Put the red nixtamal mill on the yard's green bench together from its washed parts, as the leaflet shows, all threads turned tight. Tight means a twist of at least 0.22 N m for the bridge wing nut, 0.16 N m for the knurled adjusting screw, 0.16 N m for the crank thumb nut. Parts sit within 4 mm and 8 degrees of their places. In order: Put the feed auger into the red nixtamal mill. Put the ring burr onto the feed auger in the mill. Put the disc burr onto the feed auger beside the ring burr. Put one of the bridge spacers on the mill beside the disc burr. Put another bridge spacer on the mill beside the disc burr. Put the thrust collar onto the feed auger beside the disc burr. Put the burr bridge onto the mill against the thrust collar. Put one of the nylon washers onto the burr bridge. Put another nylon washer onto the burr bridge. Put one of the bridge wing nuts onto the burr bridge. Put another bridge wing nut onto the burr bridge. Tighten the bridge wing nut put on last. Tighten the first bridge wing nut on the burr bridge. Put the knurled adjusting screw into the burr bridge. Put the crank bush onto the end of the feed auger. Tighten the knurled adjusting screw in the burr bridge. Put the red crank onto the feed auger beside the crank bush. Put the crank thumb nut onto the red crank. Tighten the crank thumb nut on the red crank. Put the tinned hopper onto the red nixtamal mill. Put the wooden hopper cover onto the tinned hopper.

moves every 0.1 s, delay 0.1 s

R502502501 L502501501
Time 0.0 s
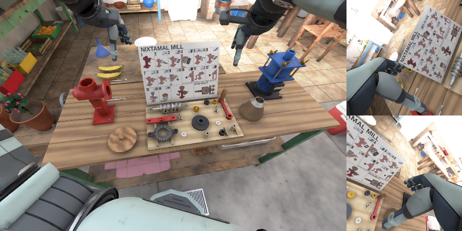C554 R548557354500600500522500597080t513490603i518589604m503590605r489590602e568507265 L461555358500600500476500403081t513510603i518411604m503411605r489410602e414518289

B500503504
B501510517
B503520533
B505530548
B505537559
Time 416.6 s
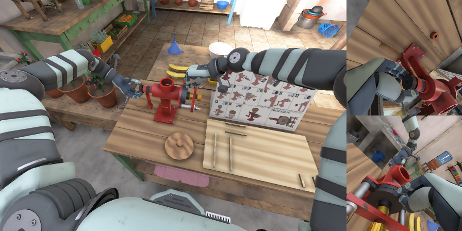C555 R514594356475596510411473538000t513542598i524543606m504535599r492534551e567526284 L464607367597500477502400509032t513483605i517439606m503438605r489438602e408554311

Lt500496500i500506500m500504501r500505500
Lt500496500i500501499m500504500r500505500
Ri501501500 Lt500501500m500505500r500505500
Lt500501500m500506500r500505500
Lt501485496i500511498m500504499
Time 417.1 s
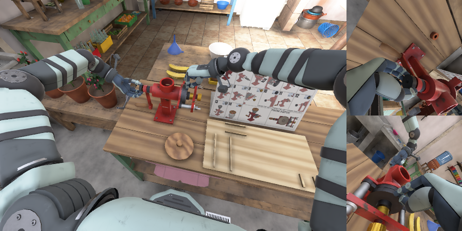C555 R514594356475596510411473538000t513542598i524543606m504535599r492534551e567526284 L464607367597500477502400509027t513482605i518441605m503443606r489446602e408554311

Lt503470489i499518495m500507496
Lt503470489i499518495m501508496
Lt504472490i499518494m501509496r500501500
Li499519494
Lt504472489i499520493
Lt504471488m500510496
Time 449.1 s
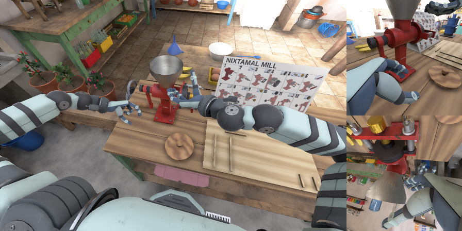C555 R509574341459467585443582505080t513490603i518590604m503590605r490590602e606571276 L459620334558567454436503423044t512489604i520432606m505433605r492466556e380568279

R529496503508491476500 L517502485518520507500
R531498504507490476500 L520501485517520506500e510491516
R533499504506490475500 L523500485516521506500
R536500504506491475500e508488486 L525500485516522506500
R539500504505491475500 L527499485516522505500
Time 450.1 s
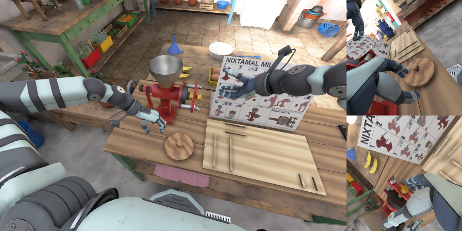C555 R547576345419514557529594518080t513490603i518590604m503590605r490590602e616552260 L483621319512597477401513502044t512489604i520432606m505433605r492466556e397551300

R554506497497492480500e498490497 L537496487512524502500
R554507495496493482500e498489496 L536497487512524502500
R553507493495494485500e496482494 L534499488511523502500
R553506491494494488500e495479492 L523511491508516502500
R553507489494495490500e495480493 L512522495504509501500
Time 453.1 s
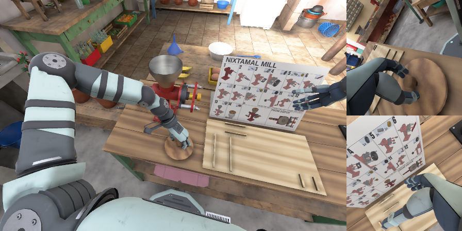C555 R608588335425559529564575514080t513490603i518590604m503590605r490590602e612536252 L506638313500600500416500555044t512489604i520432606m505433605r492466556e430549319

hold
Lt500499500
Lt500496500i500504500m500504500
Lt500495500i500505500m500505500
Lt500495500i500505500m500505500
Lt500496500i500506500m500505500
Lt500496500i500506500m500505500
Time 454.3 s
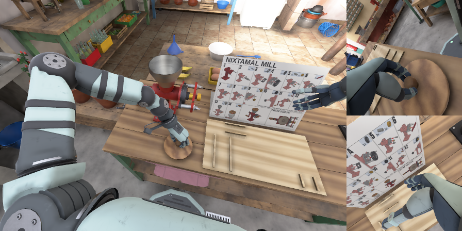C555 R608588335425559529564575514080t513490603i518590604m503590605r490590602e612536252 L506638313500600500416500555023t513481605i520445606m505445605r492466556e429549319

Lt501486497i499506498m500504498r500500498
Lt501483496i499507498m500505498
Li499507498m500506498r500500497
Li499509498m500507497
Lr500500498
Lr500500498
hold
L499489499t502485496r500500498
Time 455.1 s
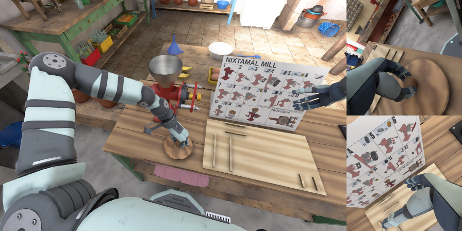C555 R608588335425559529564575514080t513490603i518590604m503590605r490590602e612536252 L506638313500600500416500555021t513479604i520446605m505445605r492466552e429549319

L499472499
L497458495500498500500r500499498
L494452489500497500500t502484495r500499498
L491451484500495500500t502481494i498510497m500508497
L489451480500493500500t502480494i498511497m500509497r500499498e473481479
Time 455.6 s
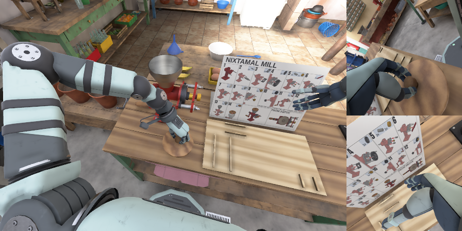C555 R608588334425559529564575514080t513490603i518590604m503590605r490590602e612536252 L504620311500600501415500552020t513478604i521446606m505445605r492465548e421537311

L488450480500492500500t503479493i498512496
L487449483499491500500m499510496r500499499
L487448489499489500500
L487447496500488500500
L487447506500486500500
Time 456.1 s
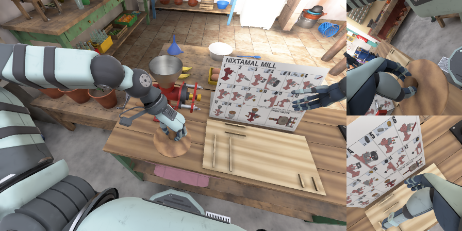C555 R608588335425559529564575514080t513490603i518590604m503590605r490590602e612536252 L499596303500600500407500538020t513478604i521446606m505446605r492464547e409531300

L488449514500484500500
L489450521500483500500
L490452525499484500500e500490488
L491454527500484500500e505489491
L491455529500483500500
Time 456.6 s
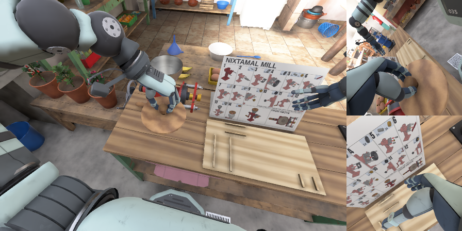C555 R608588335425559529564575514080t513490603i518590604m503590605r490590602e612536252 L493568312500600500400500509020t513478604i521446606m505446605r492464547e403525288

L491459534500483500500
L493467540500483500500
L497480546501485500500
L499492552501487500500
L501501554500489500500
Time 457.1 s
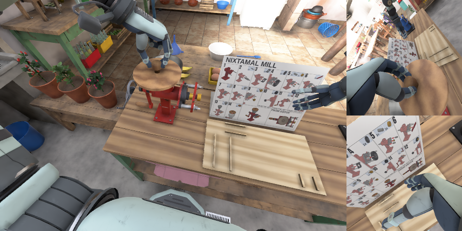C555 R608588335425559529564575514080t513490603i518590604m503590605r490590602e612536252 L489549333500600500402500479020t513478604i521446606m505446605r492464547e412516286

L503505553500490500500
L502512542501493501500
L501519526501496500500
L500517512501497500500
L498508503
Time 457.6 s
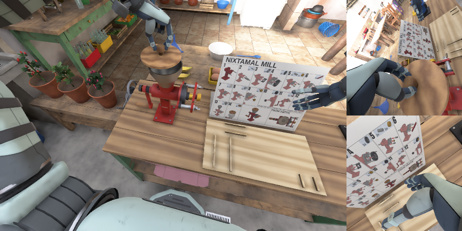C555 R608588334425559529564575514080t513490603i518590604m503590605r490590602e612536251 L491555358500600499407500463020t513478604i521446606m505446605r492464547e424517295

hold
hold
L500500499
L503504502500500499500
L506508504500500498500
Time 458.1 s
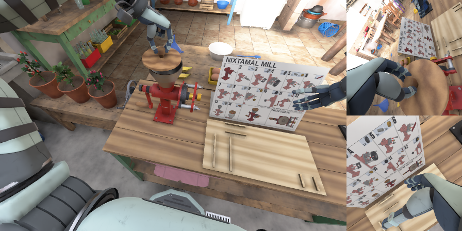C555 R608588335425559529564575514080t513490603i518590604m503590605r490590602e612536252 L491556358500600500407500462020t513478604i521446606m505446605r492464547e424517296

L505509503
L503509501
L501508500
L500508499t502484496i498509497m500507498
Lt501495499i499503499m500502499
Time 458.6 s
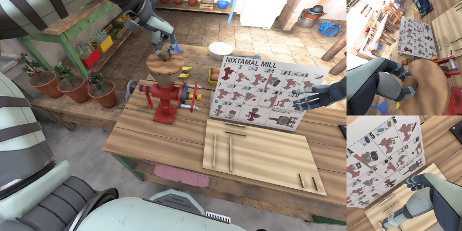C555 R608588334425559529564575514080t513490603i518590604m503590605r490590602e612536252 L494562360501600500407501462020t513478604i521446606m505446605r492464547e424520299

L499501498t500501500i500499500m500499500
hold
Lm500499500
L499500499t500501500i500499500
Lt500503500i500497500m500497500
Lt500506500i500491500m500493500r500501502
Lt500508500i499490500m500491500r500501504
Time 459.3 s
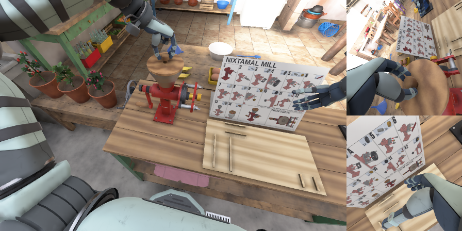C555 R608588335425559529564575514080t513490603i518590604m503590605r490590602e612536252 L494563360501600500407501462027t513482604i521442606m505442605r492464547e423520299

Li499492500m500492500r500501504
Lr500501505
Lr500501504
Lr500501504
hold
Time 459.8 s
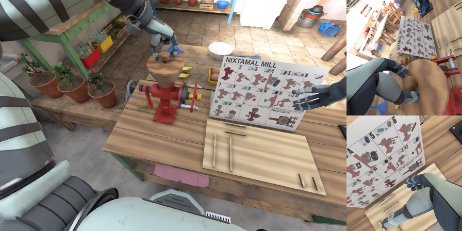C555 R608588335425559529564575514080t513490603i518590604m503590605r490590602e612536252 L494563360501600500407501462044t513489604i520432606m505433605r492466554e423520299

hold
hold
L498487498
L495476498
L483478495e497496495
L468485492500500499500e484499491
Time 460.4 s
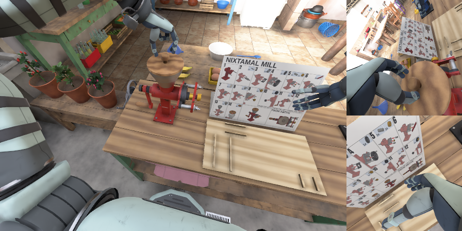C555 R608588334425559529564575514080t513490603i518590604m503590605r490590602e612536252 L492557360501600500407501463044t513489604i520432606m505433605r492466555e423518297

L457493490e476501487
L452498489e474503485
L452500489e475504485
L455500489e478504485
L462500490
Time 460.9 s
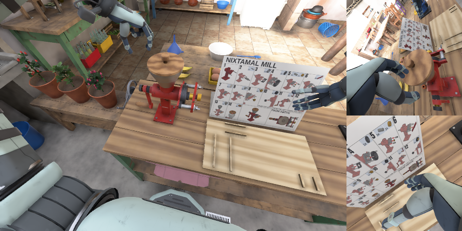C555 R608588335425559529564575514080t513490603i518590604m503590605r490590602e612536252 L472554355502600500407502463044t513489604i520432606m505433605r492466555e411519289

R500500499 L471500492
L484499496
L495499498
hold
L500500499
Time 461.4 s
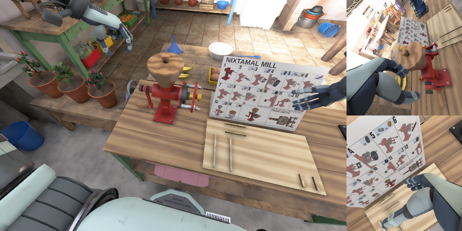C555 R608588335425559529564575514080t513490603i518590604m503590605r490590602e612536252 L459554353502600500407502462044t513489604i520432606m505433605r492466555e405520284

hold
hold
hold
hold
hold
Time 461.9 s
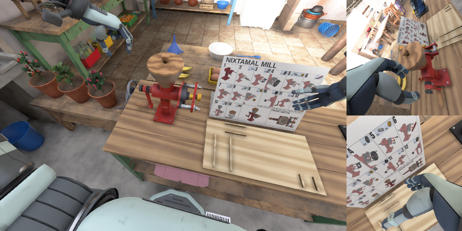C555 R608588335425559529564575514080t513490603i518590604m503590605r490590602e612536252 L459554353502600500407502462044t513489604i520432606m505433605r492466555e405520284

hold
hold
hold
hold
hold
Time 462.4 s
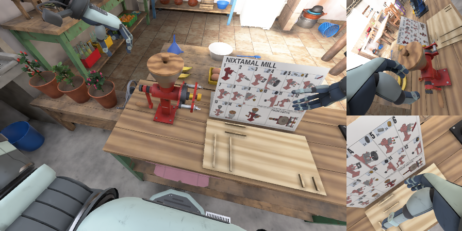C555 R608588335425559529564575514080t513490603i518590604m503590605r490590602e612536252 L459554353502600500407502462044t513489604i520432606m505433605r492466555e405520284

done
